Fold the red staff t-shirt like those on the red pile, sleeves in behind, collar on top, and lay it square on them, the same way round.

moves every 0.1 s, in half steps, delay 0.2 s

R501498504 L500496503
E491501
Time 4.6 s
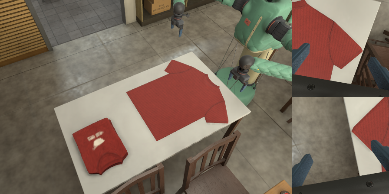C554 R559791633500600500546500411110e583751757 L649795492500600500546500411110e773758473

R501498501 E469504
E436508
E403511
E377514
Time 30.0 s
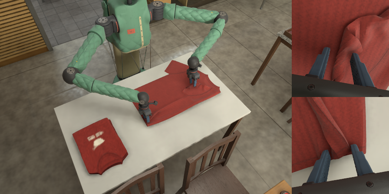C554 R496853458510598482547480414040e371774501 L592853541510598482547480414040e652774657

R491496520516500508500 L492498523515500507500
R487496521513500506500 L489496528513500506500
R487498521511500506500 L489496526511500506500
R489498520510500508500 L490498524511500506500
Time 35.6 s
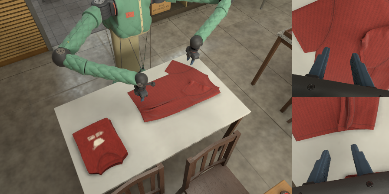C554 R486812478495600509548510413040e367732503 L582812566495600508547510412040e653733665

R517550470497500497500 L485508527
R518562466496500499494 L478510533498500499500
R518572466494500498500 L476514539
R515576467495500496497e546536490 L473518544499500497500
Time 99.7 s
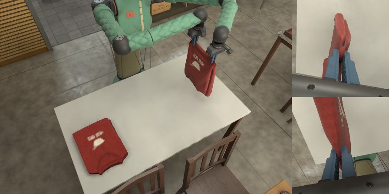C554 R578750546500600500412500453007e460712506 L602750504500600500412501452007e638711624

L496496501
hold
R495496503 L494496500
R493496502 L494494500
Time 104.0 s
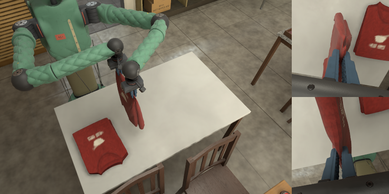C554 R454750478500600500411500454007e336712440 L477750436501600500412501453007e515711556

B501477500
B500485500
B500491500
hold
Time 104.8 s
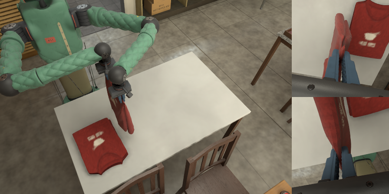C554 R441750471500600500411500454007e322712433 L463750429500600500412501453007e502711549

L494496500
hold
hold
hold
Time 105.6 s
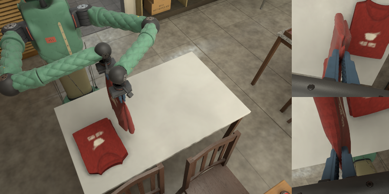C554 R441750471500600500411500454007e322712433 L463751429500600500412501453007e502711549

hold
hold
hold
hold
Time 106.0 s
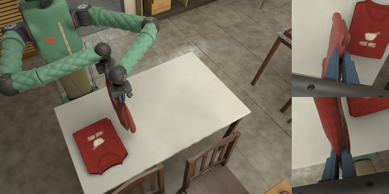C554 R441750471500600500411500454007e322712433 L463750429500600500412501453007e502711549

hold
hold
hold
hold
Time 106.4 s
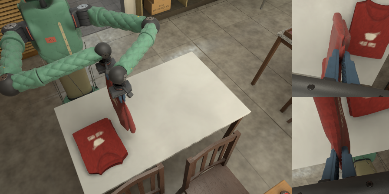C554 R441750471500600500411500454007e322712433 L463751429500600500412501453007e502711549

hold
hold
hold
hold
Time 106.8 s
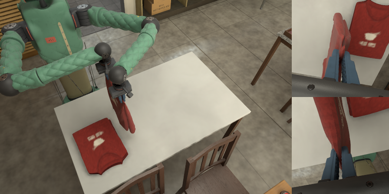C554 R441750471500600500411500454007e322712433 L463751429500600500412501453007e502711549

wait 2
R496498501500498500500 L496494501
R492498498 L496494499498498499500
R488498492500496500500 L495494496497494501500
R485496489500492500500 L494496494499492502500
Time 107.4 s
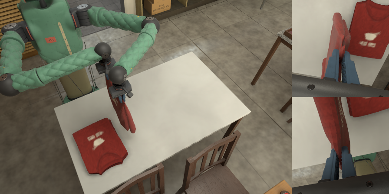C554 R441750471500600500412500453007e321712433 L463750429500600500412501453007e502711549

R480496483500490500500 L493496489500490500500
R478494478500488500500 L494496487500488500500
R473494472499484502500 L492494485498486499500
R468496469499482502500 L492494485497484501500
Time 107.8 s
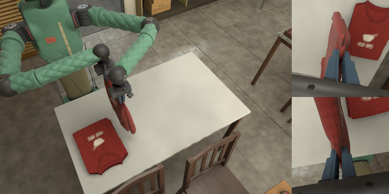C554 R438750468500600500415500448007e317713431 L463750427500600500415500447007e501711547

R465496464499480502500 L493496483499480502500
R464496457497478501500 L492496479499478502500
R462496450497476501500 L491496476498476499500
R461498445499474502500 L492496474498472499500e478502464
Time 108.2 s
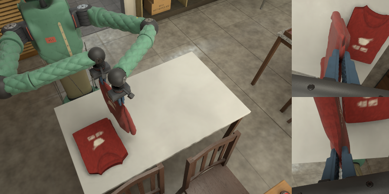C554 R432750460499600499423499436007e310713429 L462750423499600500423499437007e499712544

R461498439500472500500 L493498475497470501500e479502466
R460500435497470501500 L494498473497470501500e478506464
R463500433497468501500 L494500473497470501500e477508461
R465500432497468501500 L492500474497470501500
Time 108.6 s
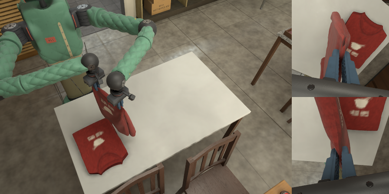C554 R424750447499600498437498422007e300715427 L461750418498600498437498422007e496711540

R468500431497470501500 L493500475498468499500
R470500429497470501500 L495500475498468499500
R474502431498470499500 L493502475496470499500
R475504427498470499500 L493504475496470501500
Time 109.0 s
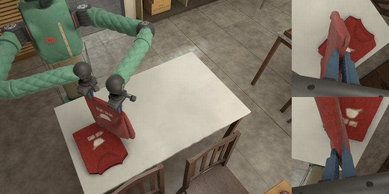C554 R418751434498600496454496411007e294716425 L460751412498600497454497411007e494711536

R480504426497470501500 L493504475497470501500
R482504427497470501500 L495502475498470499500e471502459
R486504426497470501500 L493504475498470499500
R487506424498470499500 L493504475496470499500
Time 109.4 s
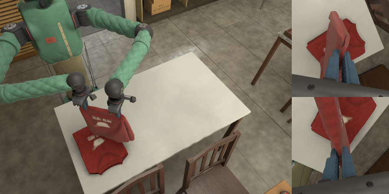C554 R413753416499600495478495403007e288718424 L459753406499600495478495403007e490711531

R490506425498470499500 L496506473498468499500
R493508424496470499500 L494506473498468499500
R499510424496470499500 L494508473496470499500
R501510425498470499500 L496510473496470499500
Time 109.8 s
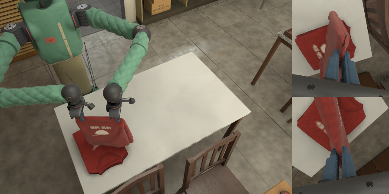C554 R411755399500600494501494400007e287719424 L459755399500600494501494400007e487711527

R504510428498470499500 L496510473498470499500e464510457
R506510428496472499500 L495510475498472499500e464508457
R507508433496474499500 L495508475498474499500
R508506442496476499500 L495506477498476499500
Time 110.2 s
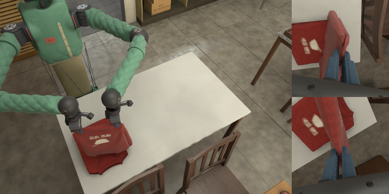C554 R411757384502600493520493402007e289720424 L458757394502600492521492402007e484712523

R510506451496478499500 L497506482498480499500
R508506454498482499500 L497506484498482499500
R508504463498484499500 L498506487498484499500
R508502469498486499500 L497504489499486497500
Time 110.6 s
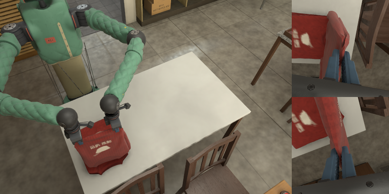C554 R413760370504600492538491408007e294721425 L457760388504600492538491408007e480712519

R505500477498490499500 L499502491499490497500
R504500482498492499500 L498500493498492499500
R502500488498494499500 L497498497500494500500
R502498494 L496498499500496500500
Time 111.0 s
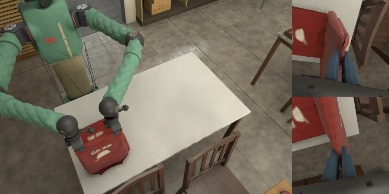C554 R415761363505600492547491412007e299722426 L457761385505599491546490412007e478713516

hold
L499496502
hold
R497496503500498500500
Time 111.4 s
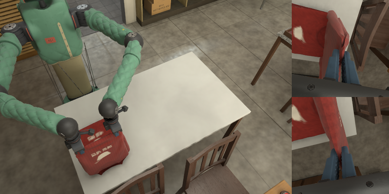C554 R416762360505599491549490413007e301722426 L457762384505599491549490413007e477713515

hold
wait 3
L501496504
hold
hold
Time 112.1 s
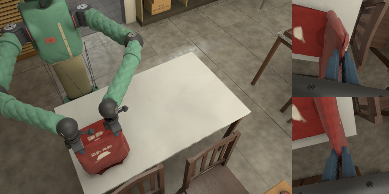C554 R415762360505600491549490414007e301722426 L457762384505599491549490413007e477713515

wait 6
R500496500 L500496500
R501496496 L501498496
R502498492 L504498493
R504498487 L506498487
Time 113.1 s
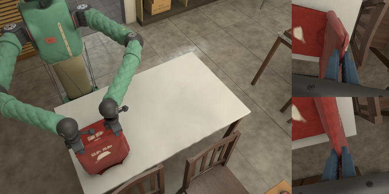C554 R416762360505600491549490414007e301722426 L457762384505599491549490413007e477713515

R508500482 L508500482
R509502478 L510502476
R510506474 L510506474e447516449
R511510472 L512512475e446520451
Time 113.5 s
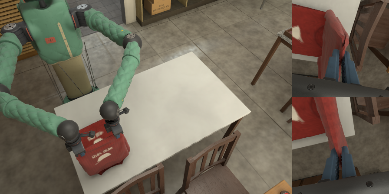C554 R417762357505600492549490414007e304722427 L459762381505599491549490413007e474714513

R511518478 L511518478e448524452
R510524482 L510524482
R506530489 L508528488
R501530496 L503530497
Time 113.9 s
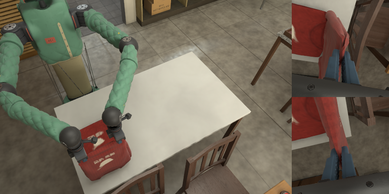C554 R420766350505600492549490414007e313724429 L462766374505600492549490413007e468716507

R494528506 L495528509
R490524518 L490524518
R483518526 L485518527
R481514534 L481514532
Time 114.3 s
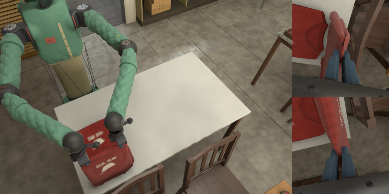C554 R421773349505600492549490414007e313726429 L462773373505599491549490413007e468719507

R481508534498500499500 L481508534
R483504534 L481504534498500499500e505510504
R481500534499500497500 L483502534
R481498534499500497500 L481498534499498497500
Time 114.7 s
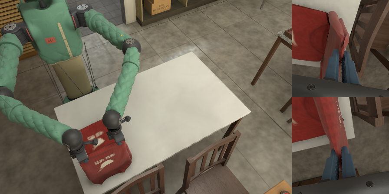C554 R417777356505599490549489414007e302729426 L458777380505599491549489414007e476720513

R479496531 L481498534499498497500
R481498532498500499500 L481498534498500499500
R481502534 L483502532498500499500
R481506532497500497500 L481506532496500499500
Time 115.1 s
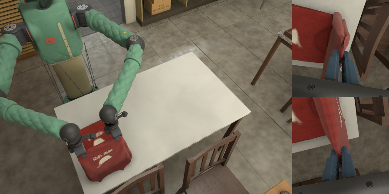C554 R413777363506599489549487414007e293730424 L455777387507599489549487414007e481720519

R481508532 L481510532
R481512532496500499500 L483512532496500499500e506514502
R484514531496498499500 L482514530497500497500e503508503
R483516528497498497500 L484516529
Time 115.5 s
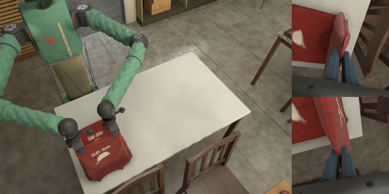C554 R409780369508599487549484414007e285732423 L451780393508599487549485414007e486721524

R483520528 L484518529496500499500
R484520529496500499500 L485518527496500499500
R485518527496500499500 L487520527497498497500
R486520525497500497500 L485522527497498497500
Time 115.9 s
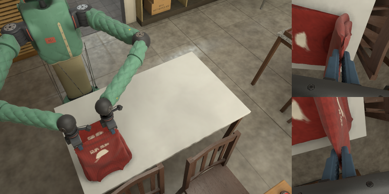C554 R406784375509598484549482415007e280734423 L448783398509598484548482414007e488721527

R486522525497500497500 L485522527496500499500
R486522525496500499500 L486522525496500499500
R488520524496500499500 L489520522496500499500
R489518522496500499500 L489518520497500497500
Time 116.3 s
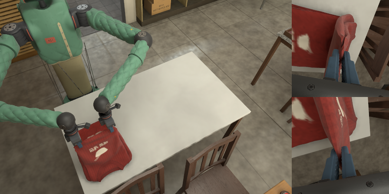C554 R403789380511598481548478415007e273737423 L445790404511598481548478415007e492724531

R488514517 L490514518
R492510512499500497500 L491510514498500499500
R495506509 L494506511e494506492
R496502507 L498504508e493508489
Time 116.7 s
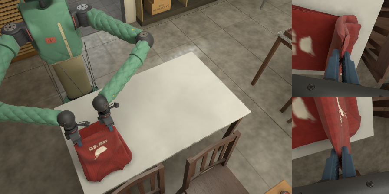C554 R401793384512597479548476416007e270739423 L443793408512597479548476416007e493725532

hold
R499498504
hold
hold
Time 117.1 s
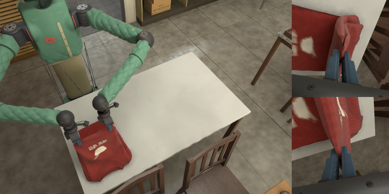C554 R400795385513597479548475416007e269740423 L442795409512597479548476416007e494725533

hold
hold
hold
R501496503
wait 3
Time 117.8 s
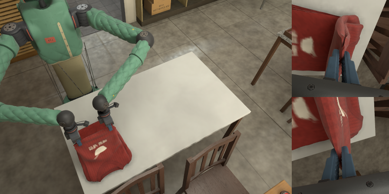C554 R401795385513597479548475416007e269740423 L442795409512597479548476416007e494725533

R496496505498500499500 L496496505499500497500
R494496511496500499500 L494498511497500497500
R491498516494500498500 L490500518494500498500
R486502523493500496500 L488502524492500498500
R484506531491500495500 L484504531491498495500
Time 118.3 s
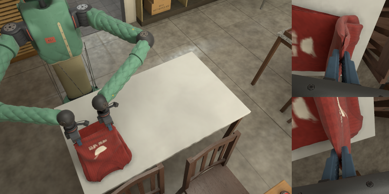C554 R400795386513597478548474416007e268740423 L442795409513597478548474416007e494725533

R480508536489500494500 L480508536492498493500
R479514539489498494500 L479514539490500493500e506510508
R480520538489500494500e480516504 L479520539489500494500e505512510
R482526536491500495500e484518503 L480526536489500494500
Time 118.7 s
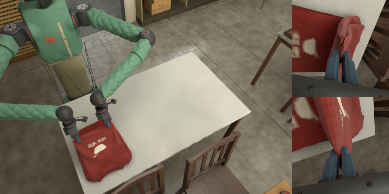C554 R396797393517594471546466418007e260742424 L438797416517594471547467418007e497726538

R481528534491500495500e480520504 L483532534491500495500
R480536536491500495500 L483536534491500495500
R483538532489500494500 L484536531489500494500
R484538531490500493500 L484538531489500494500
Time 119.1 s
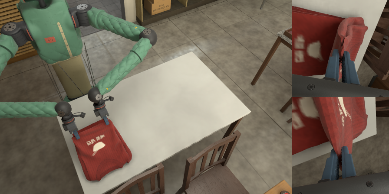C554 R393803399520591465545459421007e256743425 L434803423520591465545459421007e499728541

R484538531489500494500 L484538531491500495500
R483540532489500494500 L483540532490500493500
R484538531489500494500 L484538531488500492500
R482536530490500493500 L484538531489500494500e497528497
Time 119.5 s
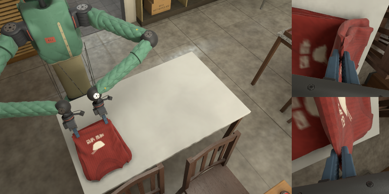C554 R389812406524587458543452424007e251749426 L431812429524588458543452424007e501733543

R484534531490500493500 L484536531489500494500
R484534531489500494500 L484532531490500493500
R485530527489500494500 L487530527492500493500
R489524522491498495500 L489524522491500495500
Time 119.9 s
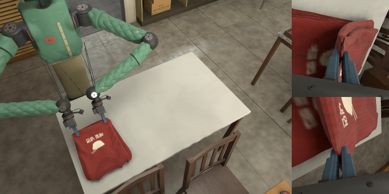C554 R386820412528583451540444428007e246755428 L427820436528583451541444428007e501738545

R492518518493500496500 L490520518492500498500
R496512513 L493512515494500498500
R495506509498500499500 L497504510
hold
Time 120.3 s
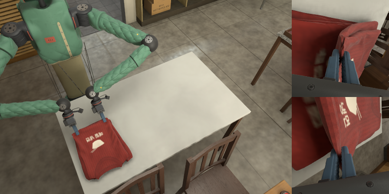C554 R384826416531578446539438432007e243760430 L425826440530579446539438432007e501744546

R499498504 L499498502
hold
hold
hold
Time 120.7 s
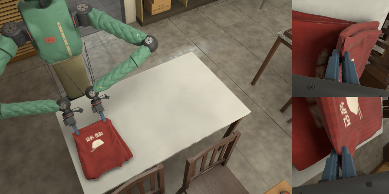C554 R383827417531578446538437432007e243761430 L425827441531578445538437432007e501745546

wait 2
R499500504498500499500 L498500506
R496504507 L498504508499500497500
R494510513496500499500e506506500 L494510511497500497500
R491516516494500498500 L491516516494498498500
R489522522495500496500 L489524522494498498500e494522494
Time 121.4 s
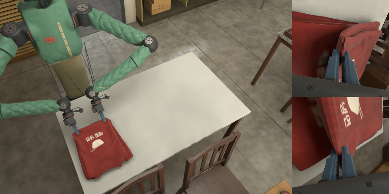C554 R383829418532577445538436433007e243762430 L424829442532577445538436433007e501746546

R488526525495500496500 L488526525495500496500
R486528525493500496500 L486526525493500496500
R486526523493500496500 L486528525493500496500
R486526525495500496500 L486528525495500496500
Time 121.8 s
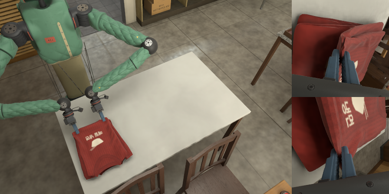C554 R380835423534574441536432436007e241766432 L421835447534574442537433436007e501750546

R486524525494500498500 L488526525495500496500
R486524523494500498500 L488524524495500496500
R490518518e503512503 L492518518
R495512515496500499500e516478488 L493512515496500499500
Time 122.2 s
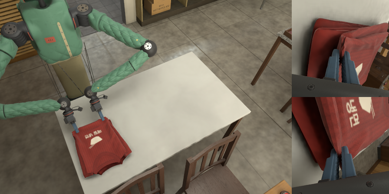C554 R378840427535571439535430438007e239770433 L419840451535571439535430438007e500755546

R497506510e528450478 L497506510
R496500505e523458482
hold
L499496504
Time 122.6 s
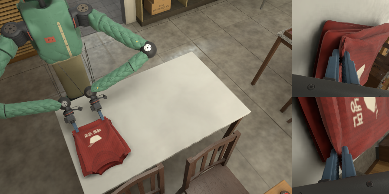C554 R376843429536569437534428440007e242765431 L418843453536570438534428439007e499758546

hold
L499498502
hold
hold
hold
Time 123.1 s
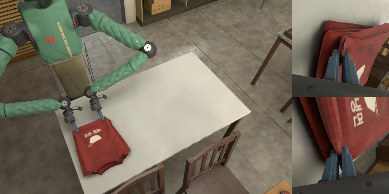C554 R376843429536570438534428440007e242764431 L418843453536570438534428439007e499759546

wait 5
R502496501500500500507 L500496500500500500507
R503492499500500500515 L503492499500500500515e496492492
R501490496 L503490497
R501490496500500500506 L501490496
R499494504504500501500 L498496506504500501500
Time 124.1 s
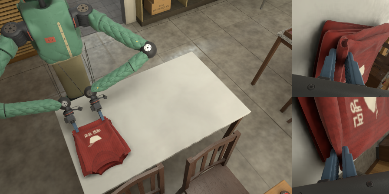C554 R377843429536570438534428439018e242764431 L418843453536570438534428439022e499758546

R496494513505500504500 L493496515505500504500
R491496522507500504500 L489496522507500504500
R488498525509500505500 L488496525509500505503
R485496527511500506500 L487496527511500506500
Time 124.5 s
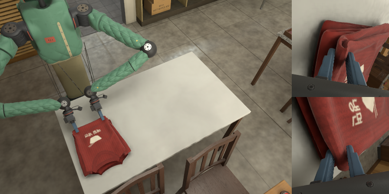C554 R376842430535571439535430438024e242763431 L418842453535571439535430438022e500756546

R485494527510500507500 L487496527511500506500
R484490529514500509500 L484492529514500509500
R486484529518500510500e504476493 L484484529518500510500e503480499
R488470524520500511500 L488468524520500511500e503468497
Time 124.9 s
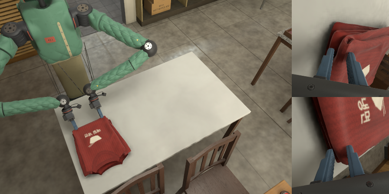C554 R373841436531578446539438432024e241761430 L415841460531578446538437432025e501755548

R490452518523500514496 L490452518523500514495e506458500
R494442511523500514500 L494442511523500514500
R501434504523500514492 L499436504523500514491
R504436495525500514500 L504436495525500514500
